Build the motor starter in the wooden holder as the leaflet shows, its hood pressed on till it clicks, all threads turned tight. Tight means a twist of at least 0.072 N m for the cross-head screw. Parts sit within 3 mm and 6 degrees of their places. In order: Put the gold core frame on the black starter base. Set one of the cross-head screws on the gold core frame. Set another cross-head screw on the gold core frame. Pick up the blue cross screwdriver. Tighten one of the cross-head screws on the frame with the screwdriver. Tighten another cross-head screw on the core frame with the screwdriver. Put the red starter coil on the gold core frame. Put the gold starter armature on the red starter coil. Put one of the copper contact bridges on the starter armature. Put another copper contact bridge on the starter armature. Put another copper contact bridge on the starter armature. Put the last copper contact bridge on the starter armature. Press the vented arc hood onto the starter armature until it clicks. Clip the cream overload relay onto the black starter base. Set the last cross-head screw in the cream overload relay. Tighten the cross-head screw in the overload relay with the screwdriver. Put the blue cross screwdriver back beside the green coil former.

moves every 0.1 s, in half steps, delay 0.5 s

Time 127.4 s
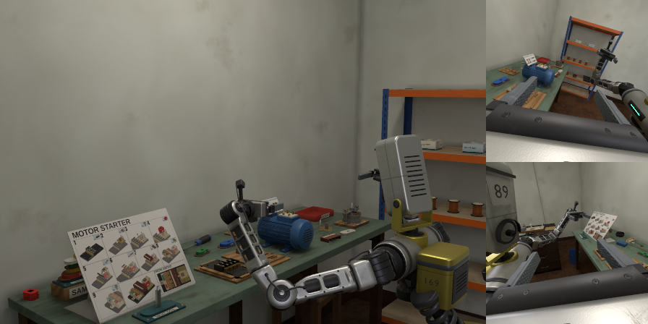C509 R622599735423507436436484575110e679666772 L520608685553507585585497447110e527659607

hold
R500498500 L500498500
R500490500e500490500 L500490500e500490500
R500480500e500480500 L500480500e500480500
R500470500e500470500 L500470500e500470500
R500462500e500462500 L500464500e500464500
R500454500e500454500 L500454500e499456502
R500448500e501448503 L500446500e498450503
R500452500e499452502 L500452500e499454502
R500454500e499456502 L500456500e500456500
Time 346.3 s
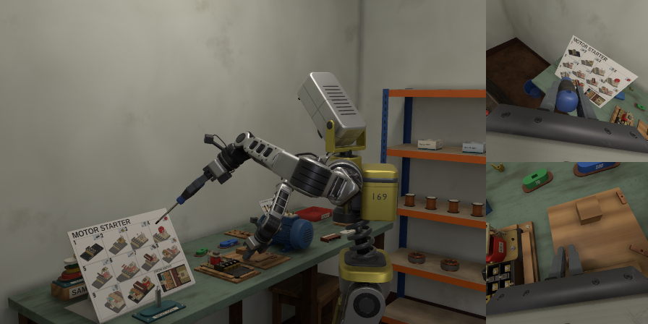C509 R501682760453577544568500573008e552597788 L461582620422561514518500598032e541562553

R491446492
R482432480e490466500
R472424466e477464491
R463424452e463468479
R453438441500498500500e451476466
R445454432
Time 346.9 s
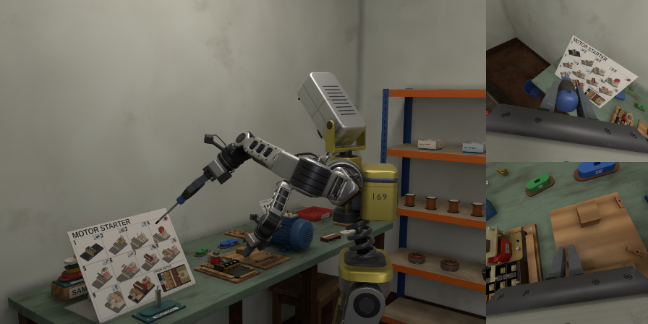C509 R500676759453577544568500573008e553594789 L461582621422561514518500598032e541562553

R439476423500498500500
R437498422500498500500
R443526428500498500500
R450546439
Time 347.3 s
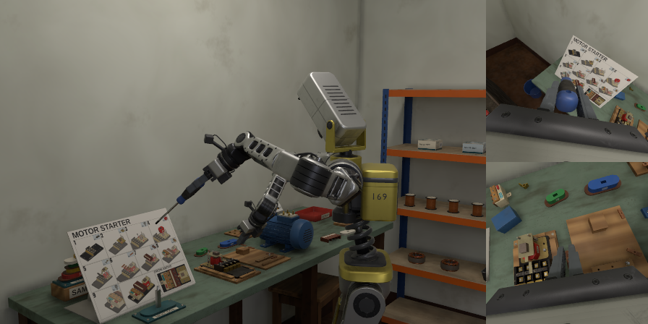C509 R492661750452577543567500574008e546587785 L461582620422561514518500598032e541562553

R466554454499498502500
R477546470e481526460
R489530485
R495516494500498500500
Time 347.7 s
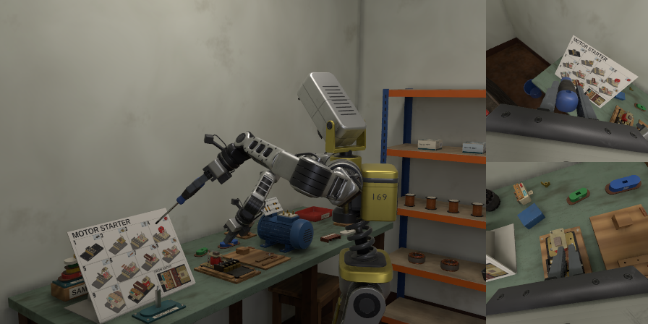C509 R478661732453577543567499575008e533590771 L461582620422561514518500598032e541562553

hold
hold
hold
hold
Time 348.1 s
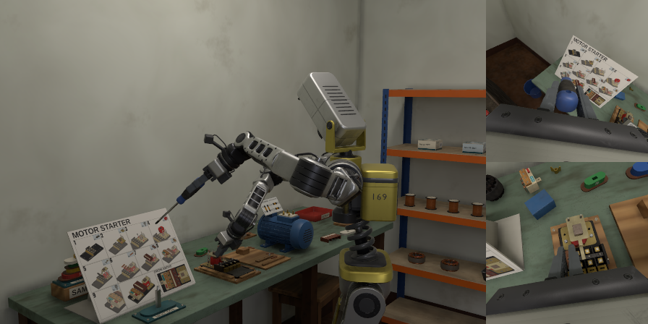C509 R474669727452576543566500575008e528595762 L461582620422561514518500598032e541562553

hold
R500502500
R500504500
R500510500
R500512500
R500514500
R500512500
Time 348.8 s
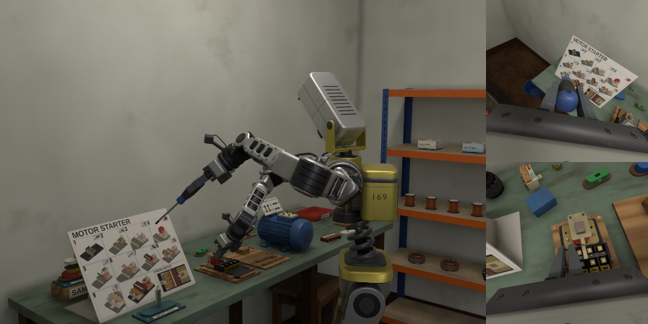C509 R474670727451577542566500575008e528596762 L461582620422561514518500598032e541562553

R501512498500498500500
R501510498
hold
hold
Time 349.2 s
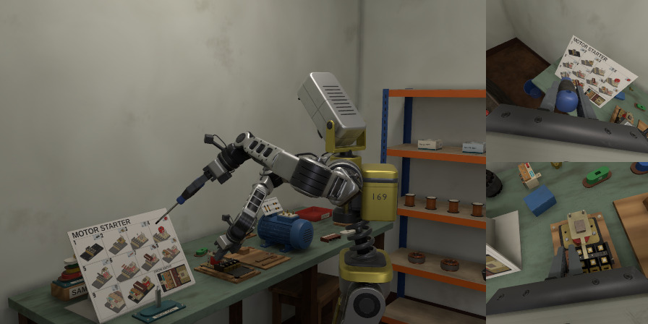C509 R474672727451576542566500575008e528597761 L461582620422561514518500598032e541562553

R502500501500500500510
R501500503500500500506
R499500502
hold
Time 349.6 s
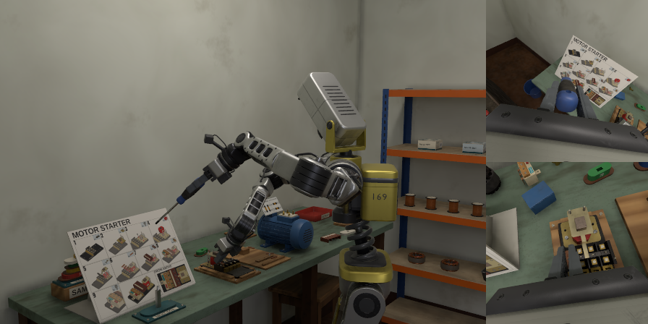C509 R474674726451576542565500576008e528598761 L461582620422561514518500598032e541562553

hold
R502490497
R505476496
R507458493
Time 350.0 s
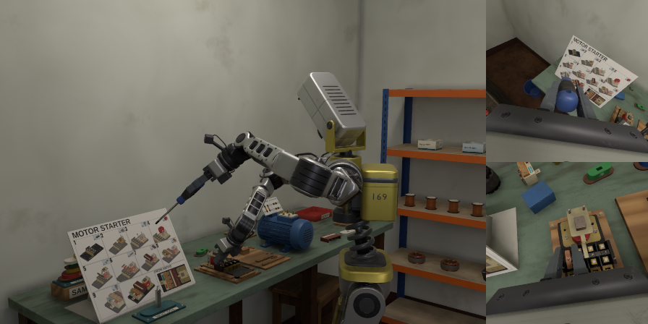C509 R474674727451577542565500576014e528598761 L461582620422561514518500598032e541562553

R510446490
R510444490
R510454492e498472506
R506470495e496476499
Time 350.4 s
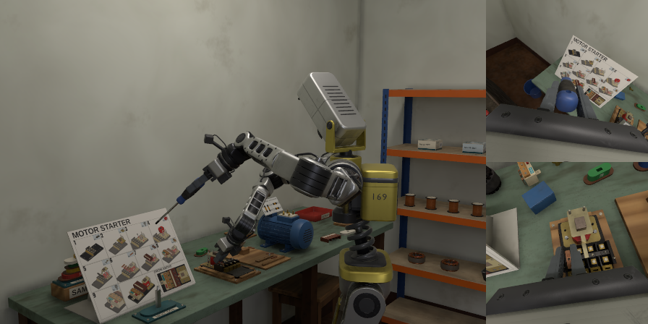C509 R474672726451576542565500576014e528597762 L461582620422561514518500598032e541562553

Re497488498
hold
hold
R509494526
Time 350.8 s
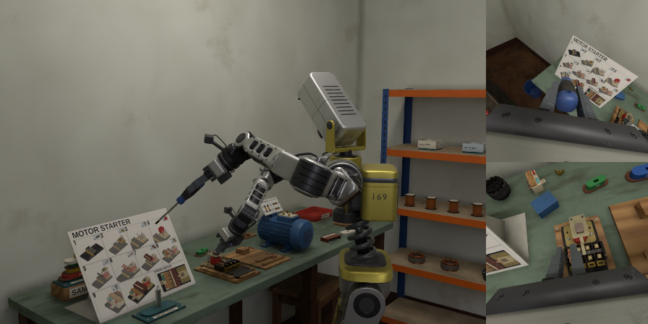C509 R476660724451576542565500576014e528592763 L461582620422561514518500598032e541562553

R520486553
R528482578
R537482591500498500503
R541484599
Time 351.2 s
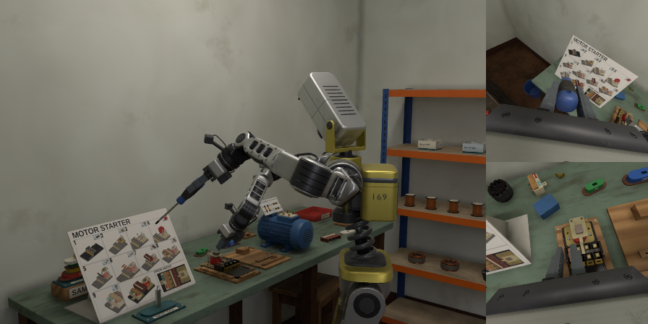C509 R477659724451577542565500576014e528590763 L461582620422561514518500598032e541562553

R540486601e582478579
R539496602e586482569
R539502602500498500504e591486561
R541512602e596490555
